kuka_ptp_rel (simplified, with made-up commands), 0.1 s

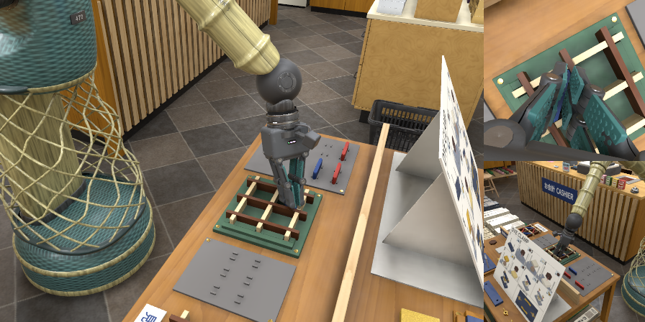R joints 121 12 12 80 -56 -37 85, 937 -312 40, 26 -26 -93, -72 -69 -1, 7. Torso joints 599. Camera 1062 -937 575, -29 76 -58, 93 36 2

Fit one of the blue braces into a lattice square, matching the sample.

PTP_REL {A1 -0.01, A2 0.07, A3 0.01, A4 0.00, A5 -0.01, A6 0.02, A7 -0.04}
GRIP(0.4)
